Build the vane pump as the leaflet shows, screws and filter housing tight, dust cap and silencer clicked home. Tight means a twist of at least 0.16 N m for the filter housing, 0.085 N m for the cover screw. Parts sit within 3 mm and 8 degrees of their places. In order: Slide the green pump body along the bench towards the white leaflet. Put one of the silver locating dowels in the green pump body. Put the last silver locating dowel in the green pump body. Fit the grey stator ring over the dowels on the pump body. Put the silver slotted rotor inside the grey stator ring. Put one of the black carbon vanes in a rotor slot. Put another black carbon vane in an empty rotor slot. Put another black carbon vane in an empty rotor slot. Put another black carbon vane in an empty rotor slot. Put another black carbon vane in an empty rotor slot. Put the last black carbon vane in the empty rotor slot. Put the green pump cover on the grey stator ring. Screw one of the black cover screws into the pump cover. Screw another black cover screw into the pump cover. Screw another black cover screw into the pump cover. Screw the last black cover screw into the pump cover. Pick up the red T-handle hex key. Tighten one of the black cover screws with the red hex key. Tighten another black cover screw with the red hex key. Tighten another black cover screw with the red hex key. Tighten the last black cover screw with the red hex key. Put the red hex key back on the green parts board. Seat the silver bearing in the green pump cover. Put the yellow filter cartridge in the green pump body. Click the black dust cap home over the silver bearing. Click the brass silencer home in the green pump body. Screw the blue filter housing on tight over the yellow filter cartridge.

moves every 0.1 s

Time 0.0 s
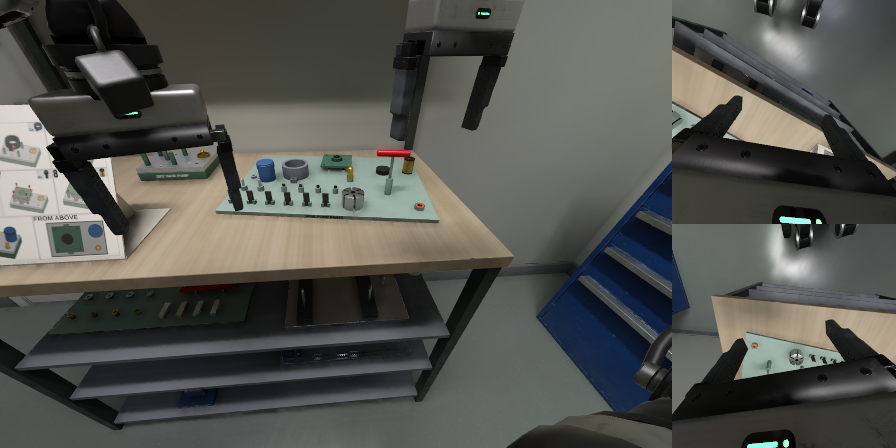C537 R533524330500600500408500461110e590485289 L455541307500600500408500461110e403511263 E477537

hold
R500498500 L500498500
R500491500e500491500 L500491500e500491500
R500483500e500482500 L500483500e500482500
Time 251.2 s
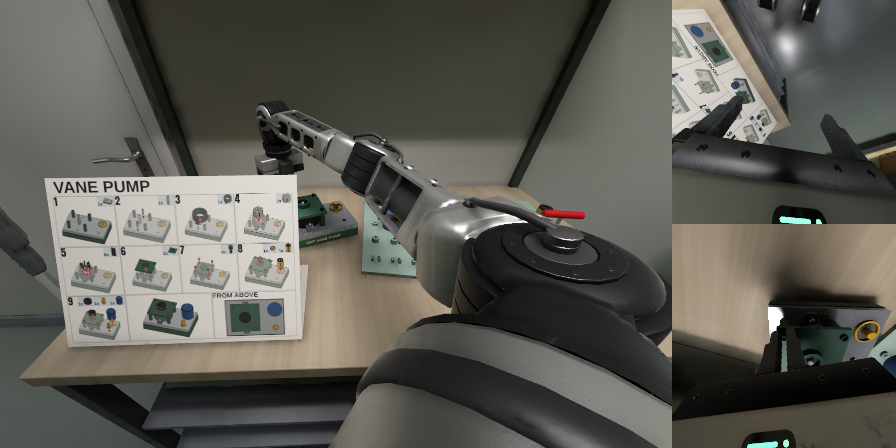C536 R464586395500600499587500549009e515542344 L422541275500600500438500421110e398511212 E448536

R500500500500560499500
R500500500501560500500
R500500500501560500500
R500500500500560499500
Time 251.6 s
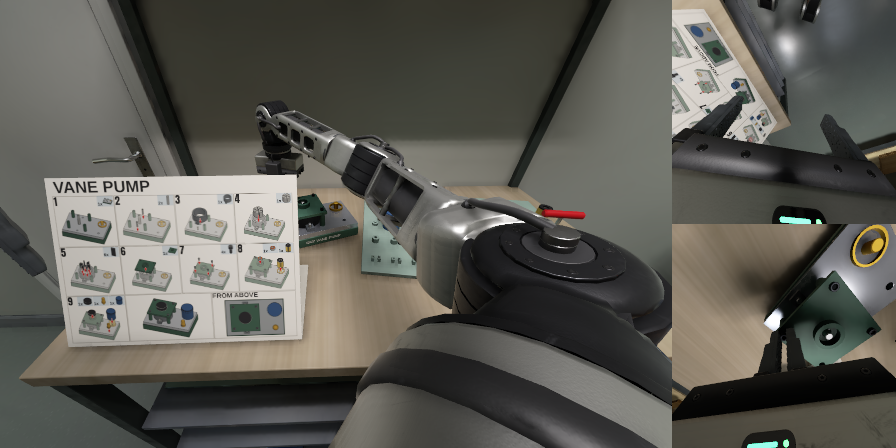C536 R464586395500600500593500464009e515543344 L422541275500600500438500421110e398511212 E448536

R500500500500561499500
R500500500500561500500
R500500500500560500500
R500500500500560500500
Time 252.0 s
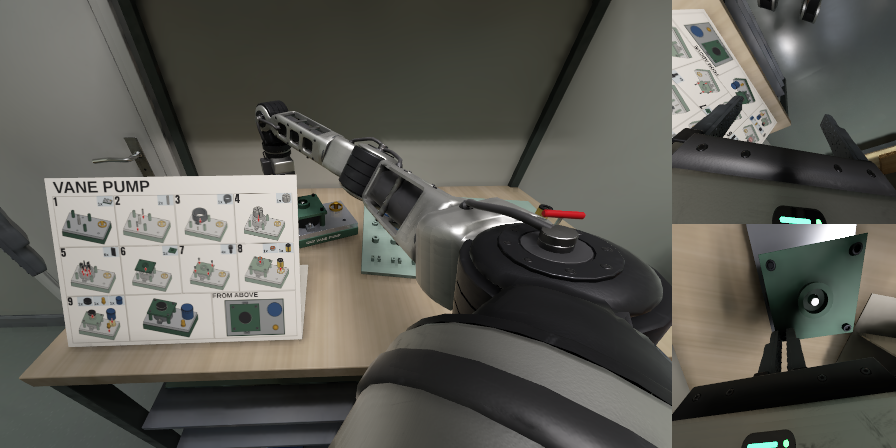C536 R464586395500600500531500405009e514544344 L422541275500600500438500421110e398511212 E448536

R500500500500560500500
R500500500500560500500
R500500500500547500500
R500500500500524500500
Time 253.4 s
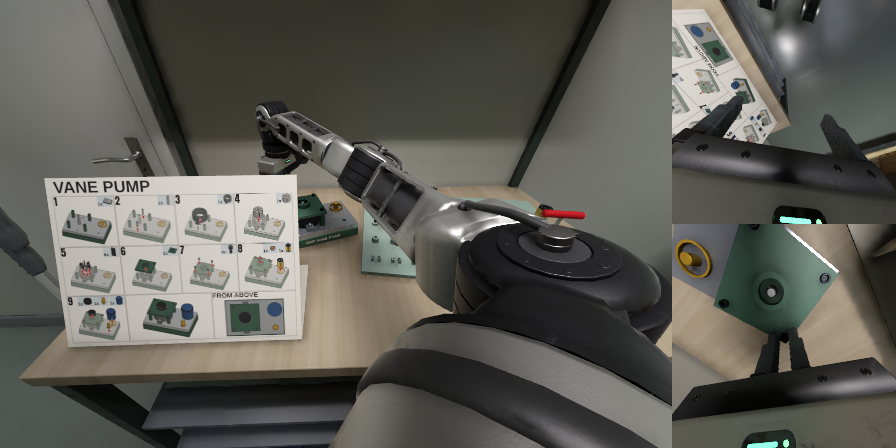C536 R464586395500600500463500407015e514544344 L422541275500600500438500421110e398511212 E448536

R500499500500446500500
R500500500500441500500
R500500500500440500500
R500500500500440500500
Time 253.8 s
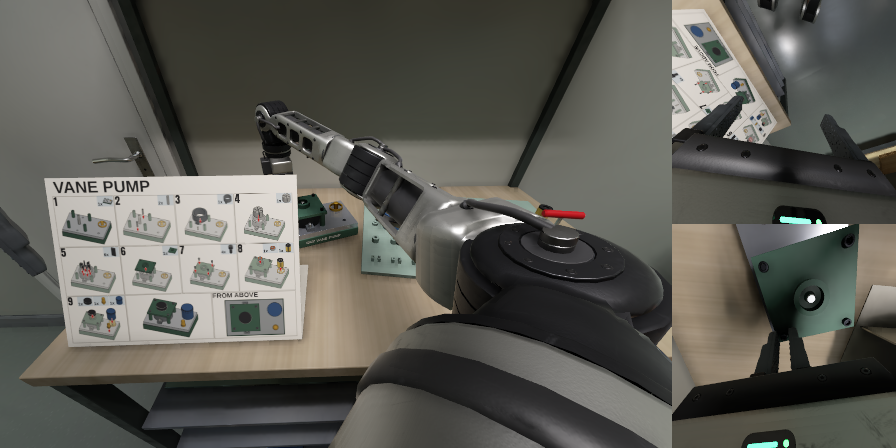C536 R464586395500600500543500410015e514543344 L422541275500600500438500421110e398511212 E448536

R500500500500440500500
R500500500500440500500e501500500
R500500500500440500500
R500500500500440500500
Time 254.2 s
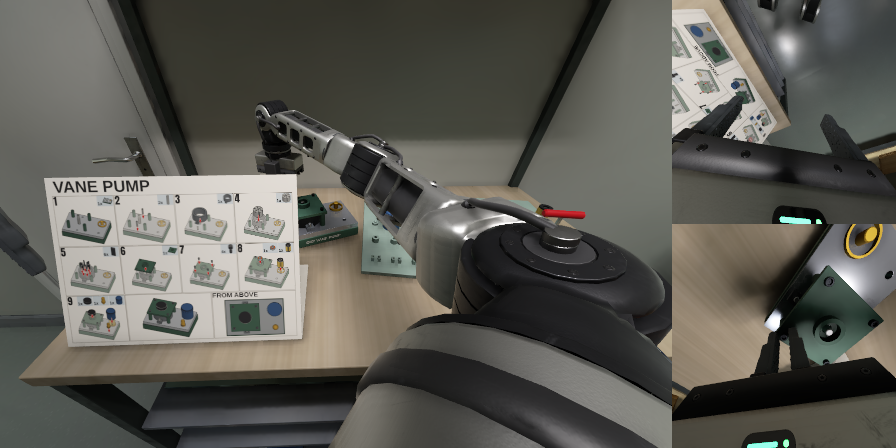C536 R464586395500600500597500476015e515542344 L422541275500600500438500421110e398511212 E448536

R500499500500439500500
R500499500500439500500
R500500500500440500500
R500500500499440500500
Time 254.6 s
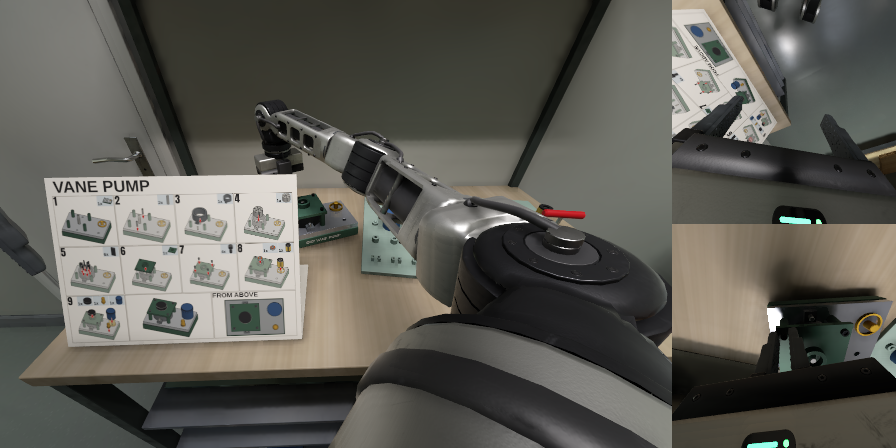C536 R464586395500600500580500560015e515541345 L422541275500600500438500421110e398511212 E448536

R500500500499440500500
R500500500500440501500
R500500500500440501500
R500500501500440500500
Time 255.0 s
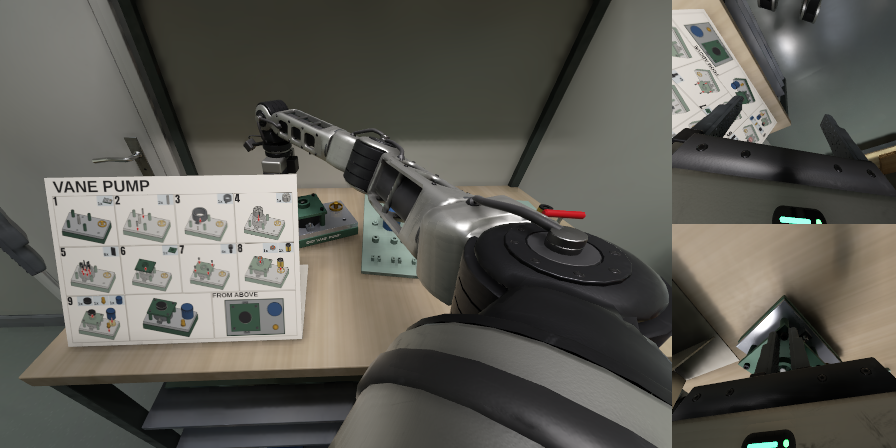C536 R464586395500600500505500600015e516540345 L422541275500600500438500421110e398511212 E448536

R499499500500440500500
R500500500500440500500
R501500500500440500500
R500500500500440500500
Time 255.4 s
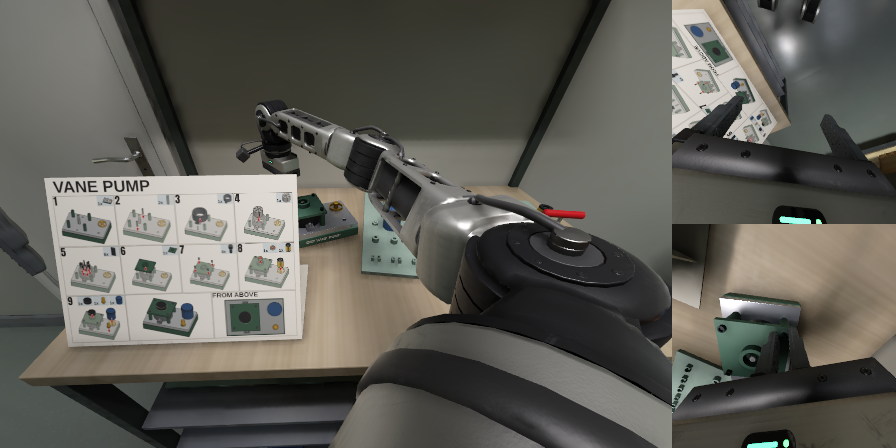C536 R464586395500600500426500568015e516539345 L422541275500600500438500421110e398511212 E448536

R500500500500439500500
R500500500500439500500
R500499500499440500500
R500499500499440500500
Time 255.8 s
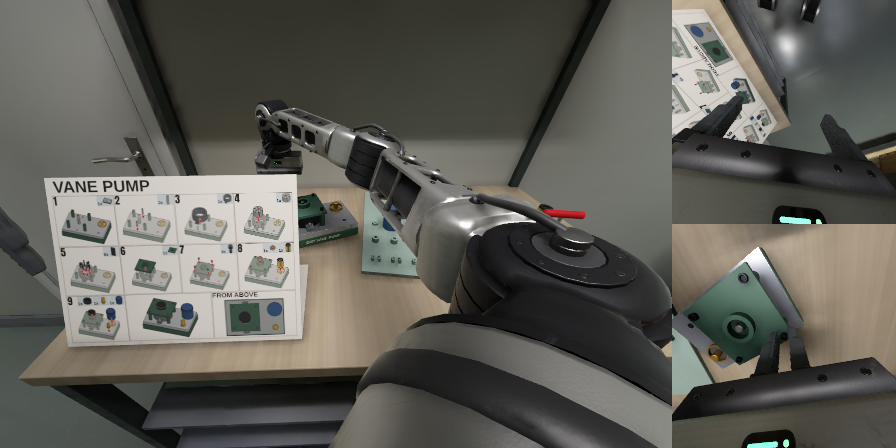C536 R464586395500600500401500486015e516539345 L422541275500600500438500421110e398511212 E448536

R500500500500453500500
R500501500500476500500
hold
R500500500500500500500
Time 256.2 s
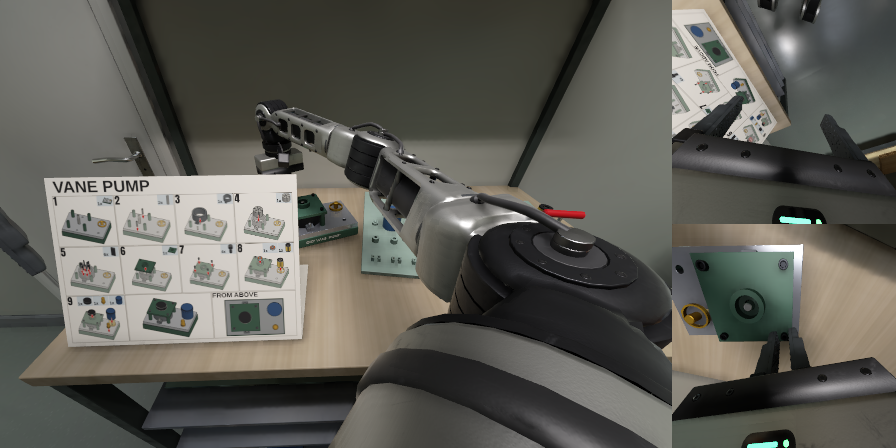C536 R464586395500600499416500446015e516538345 L422541275500600500438500421110e398511212 E448536

hold
R500500500
hold
hold
R500500500500500500485
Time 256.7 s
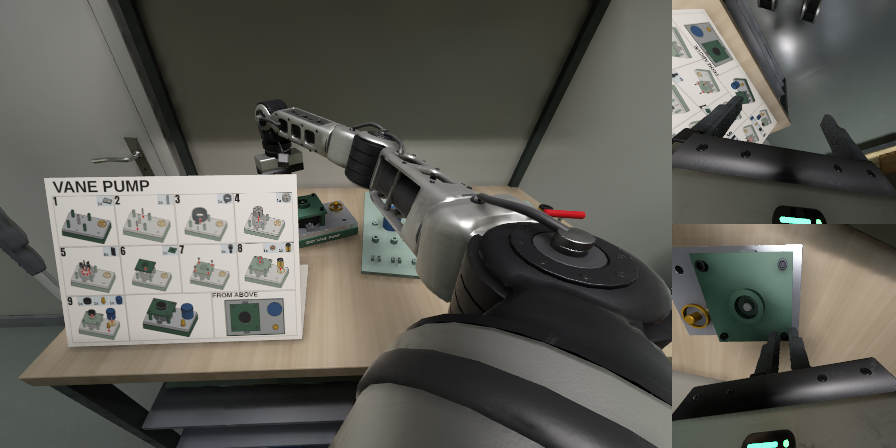C536 R464586395500600500416500446012e516538345 L422541275500600500438500421110e398511212 E448536

hold
hold
hold
R500500500500513500500
R500500500500537500500
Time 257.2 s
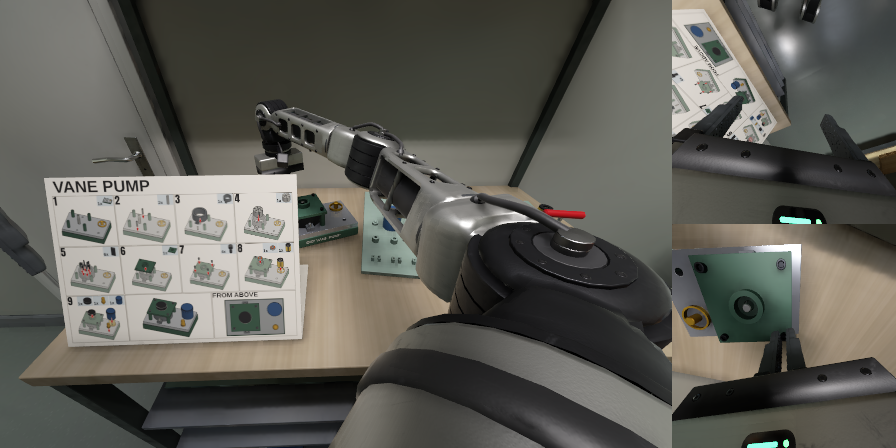C536 R464586395500600500412500452009e516538345 L422541275500600500438500421110e398511212 E448536

R500500500500554500500
R500500500500559500500
R500500500500560500500
R500500500500560500500e498505500
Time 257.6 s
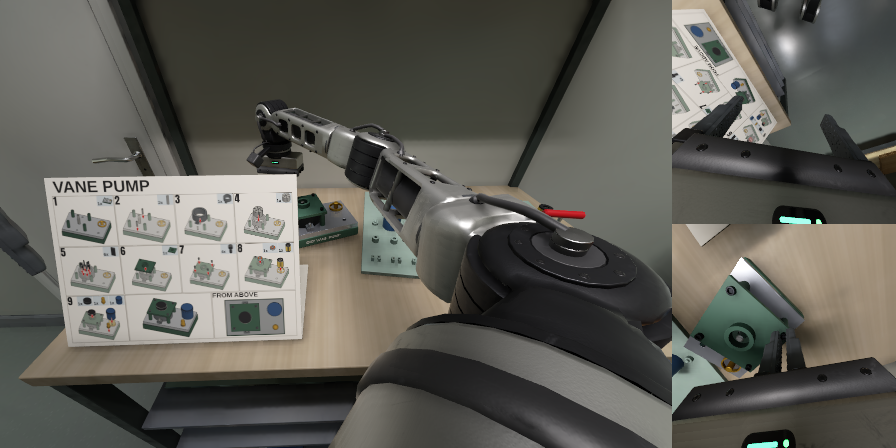C536 R464586395500600500405500532009e516539345 L422541275500600500438500421110e398511212 E448536

R500500500500560499500
R500500500500560500500
R500500500500560500500
R500500500500560500500
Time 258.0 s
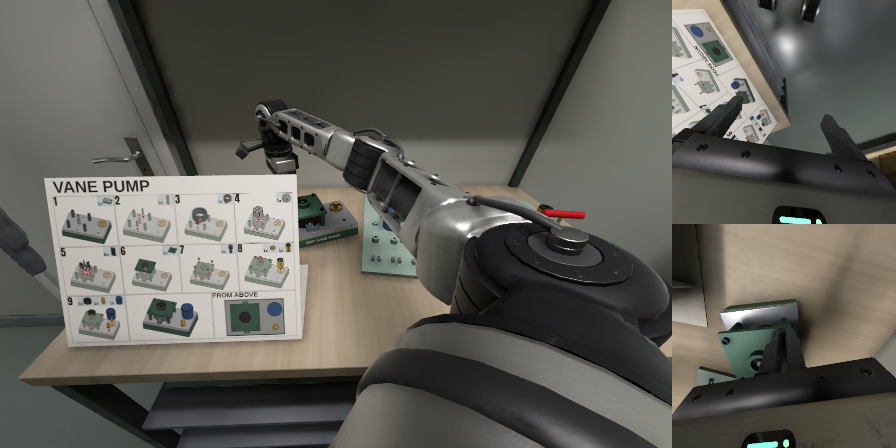C536 R464586395500600500464500593009e515540345 L422541275500600500438500421110e398511212 E448536

R500500500500560500500
R500500500500560500500
R500500500500560500500
R500500500500560499500
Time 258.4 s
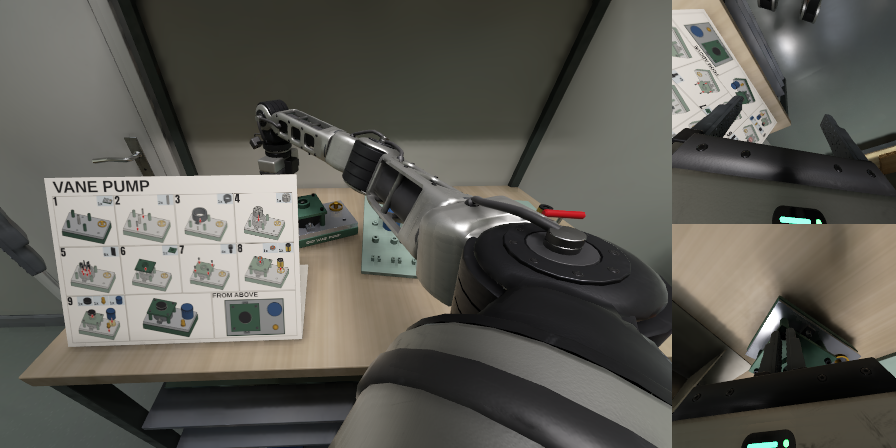C536 R464586395500600500549500587009e515541345 L422541275500600500438500421110e398511212 E448536

R500500500500560499500
R500500500500561500500
R500500500500561500500
R500500500500560500500
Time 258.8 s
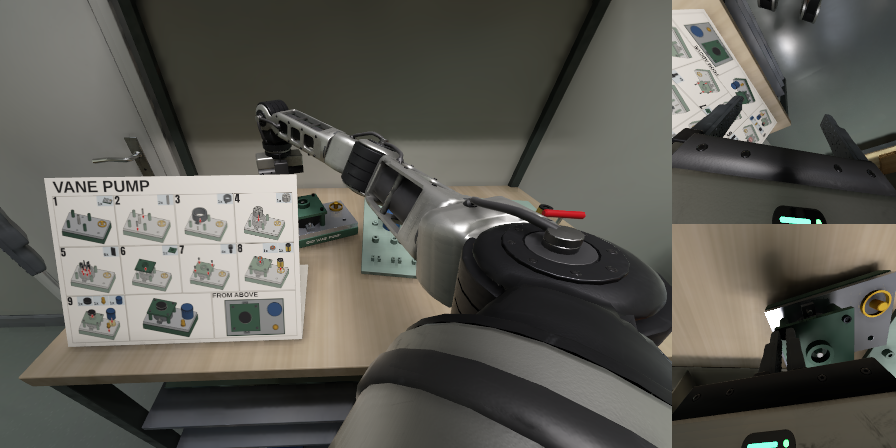C536 R464586395500600499598500518009e515542344 L422541275500600500438500421110e398511212 E448536

R500500500500560499500
R500500500500560499500
R500500500500560499500
R500500500500560500500
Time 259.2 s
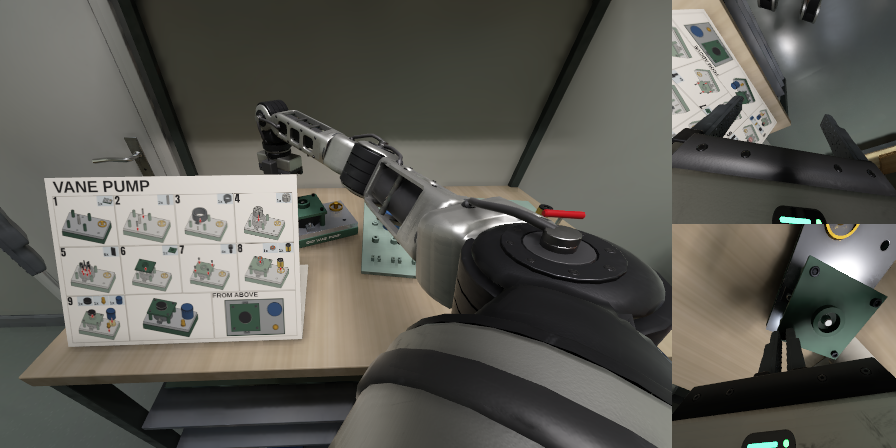C536 R464586395500600499576500436009e514542344 L422541275500600500438500421110e398511212 E448536

R500500500500560500500e497506499
R500500500500560500500
R500500500500560500500
R500500500500560499500
